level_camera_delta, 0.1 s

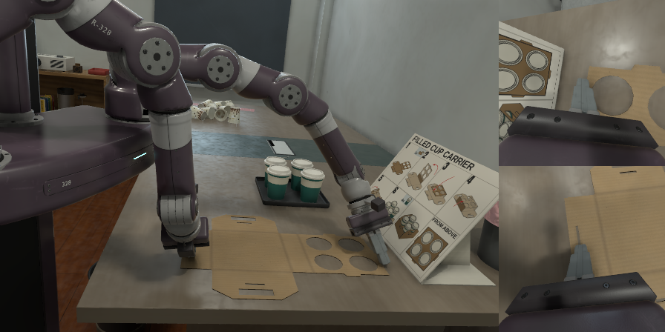R -87 474 788, 5 77 63, 99 -14 9, 0. L 378 474 826, 42 80 -43, -90 43 -9, 0. Base. Camera 493, 3 31 95, 99 -10 0

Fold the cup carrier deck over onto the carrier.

R500507500499500500500 L495498499500500501500 B500500500
